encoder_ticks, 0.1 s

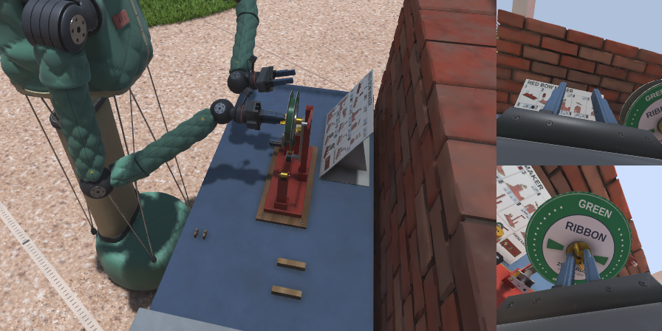R joints -3 9 -31 123 -52 -41 159, 678 -48 298, 100 0 2, -2 -31 95, 17. L joints 59 50 -103 125 -56 -88 108, 677 167 333, 97 0 26, 0 -100 0, 47. Torso joints 864. Base. Camera 800 -1126 1131, -15 70 -70, 98 22 0
2014,2149,1700,3447,1452,1581,3860,17,2714,2612,874,3468,1411,1043,3275,47,864,0,0,2048

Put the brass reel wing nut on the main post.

2011,2144,1703,3449,1455,1585,3839,56,2714,2613,873,3468,1411,1043,3275,47,864,0,0,2048
